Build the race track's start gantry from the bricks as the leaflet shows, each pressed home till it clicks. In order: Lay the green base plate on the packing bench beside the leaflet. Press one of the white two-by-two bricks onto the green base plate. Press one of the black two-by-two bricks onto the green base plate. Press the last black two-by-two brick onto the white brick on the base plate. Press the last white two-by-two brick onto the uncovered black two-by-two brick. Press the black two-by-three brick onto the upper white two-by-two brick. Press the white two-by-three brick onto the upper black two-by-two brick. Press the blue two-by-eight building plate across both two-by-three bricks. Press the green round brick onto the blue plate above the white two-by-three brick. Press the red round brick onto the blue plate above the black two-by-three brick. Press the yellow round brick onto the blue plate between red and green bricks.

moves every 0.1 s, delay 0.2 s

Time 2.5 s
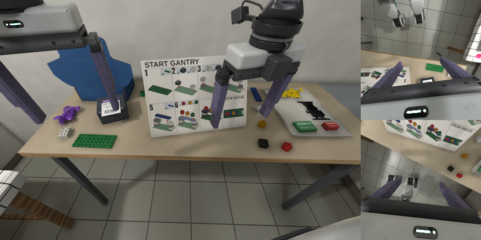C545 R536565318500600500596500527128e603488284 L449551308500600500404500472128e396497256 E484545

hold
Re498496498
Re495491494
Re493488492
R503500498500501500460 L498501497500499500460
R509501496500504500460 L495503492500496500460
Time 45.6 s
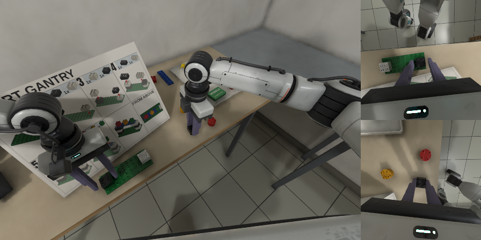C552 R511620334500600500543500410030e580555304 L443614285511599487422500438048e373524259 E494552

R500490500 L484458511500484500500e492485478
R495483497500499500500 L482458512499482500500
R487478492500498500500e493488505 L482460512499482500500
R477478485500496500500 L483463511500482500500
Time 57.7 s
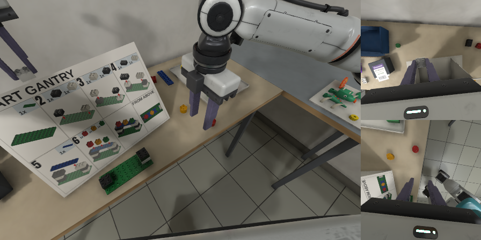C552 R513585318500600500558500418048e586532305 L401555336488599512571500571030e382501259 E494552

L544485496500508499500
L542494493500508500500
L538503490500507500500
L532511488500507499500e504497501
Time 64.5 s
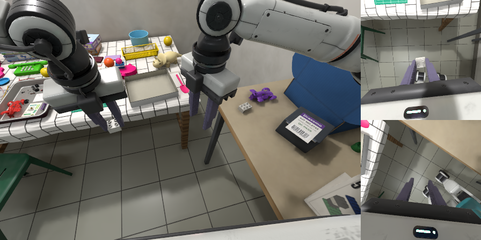C552 R513585318500600500558500418048e586532305 L453585313494599516593500536030e391502271 E494552

B459500500
B451500500
B449500500
B455500500
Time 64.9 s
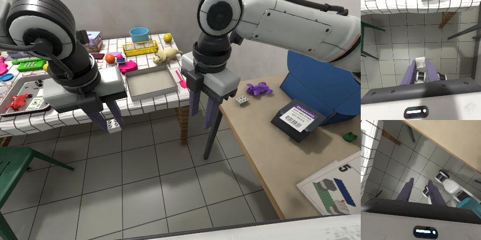C552 R513585318500600500558500418048e586532305 L453585313494599516593500536030e391502271 E494552

B468500500
B484500500
B497500496
B502500487
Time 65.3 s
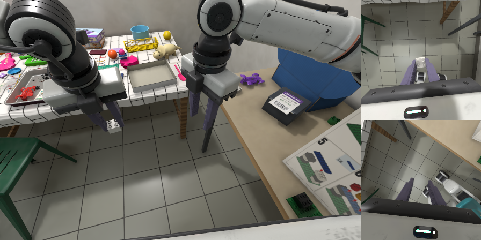C552 R513585318500600500558501418048e586532306 L453585313494598517593500536030e390502272 E494552

L500500501499500500500 B502500474
L501499499 B501500462
R501500499 L502500500 B500500452
R501500500500501500500 B499500443
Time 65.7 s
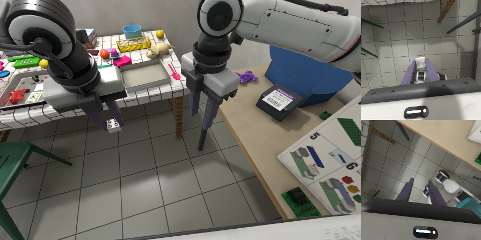C552 R513585318500600500558500418048e586532305 L453585313494599516593500536030e391502271 E494552

B499500435
B500500429
B500500426
B500500424
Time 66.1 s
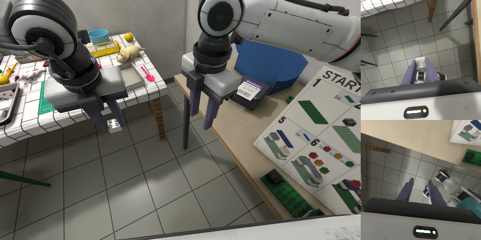C552 R514585318500600500557500418048e587532305 L453585313494599516593500535030e391502272 E494552

B500500424
B500500426
B500500430
B500500436
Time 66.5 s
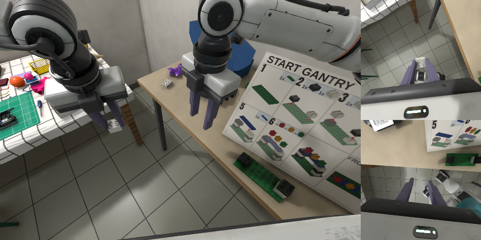C552 R514585318500600500557500418048e586532305 L453585313494599515593500536030e391502272 E494552

B500500444
B500500453
B500500464
B500500476
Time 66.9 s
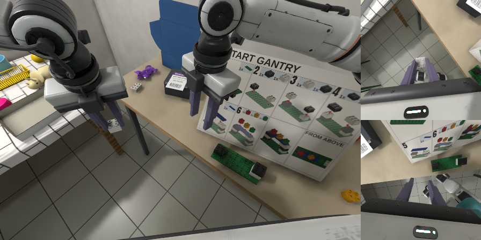C552 R513585318500600500557500418048e585532306 L453585313494599516593500536030e390502270 E494552

R499500500 B500500488
L499500499
R499500500
hold
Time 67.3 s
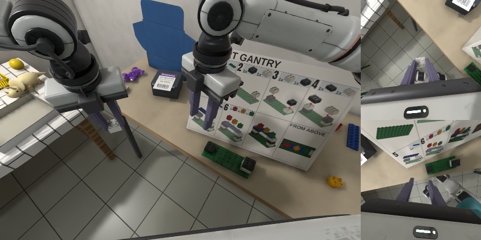C552 R513585318500600500557500418048e586532305 L453585313494599516593500536030e391502271 E494552

hold
R501500500500500500516 L501500500500501500500
R508499498500502500500 L507502500500504500500
R517499497500504500500 L516504500500508500500
R529498495499506501500 L528507501500513500500
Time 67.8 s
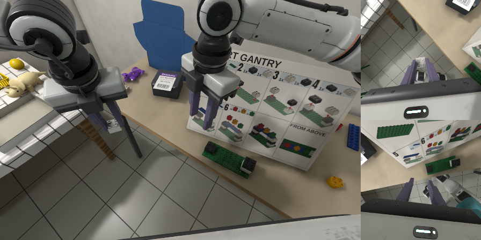C552 R514585318500600500557500418048e588532305 L454585313494599516594500534030e391502272 E494552

R539497493499507501500 L537510501500516500500
R547497491499509501500 L545512500500517500500
R551496490499511501500 L550513500500517500500
R554496490499511501500 L552513501501518500500e541504523
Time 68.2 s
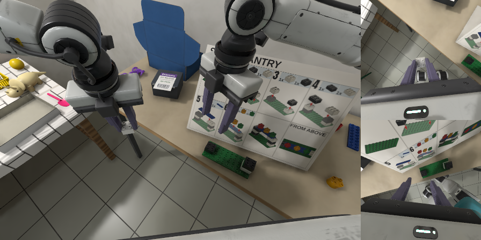C552 R528584315499600499548500413064e603533297 L467589313497599516599500515030e402504281 E494552

R554496490499511501500 L553513501501518499500e542505520
R554496490499511501500 L552514500500517499500
R553496490499511501500 L552514500500517499500
R553496491499511501500 L552514500500517499500
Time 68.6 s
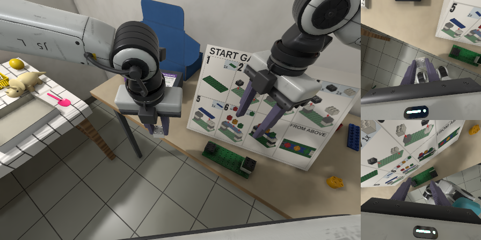C552 R554582310495600499531501405064e622533278 L493595314502599517599501485030e421507290 E494552

R554496491499511501500 L552514500501517499500
R554496491499511501500 L548514501501517500500
R554496491499511501500 L543515501500516500500
R554496491500511501500 L533516500500512499500
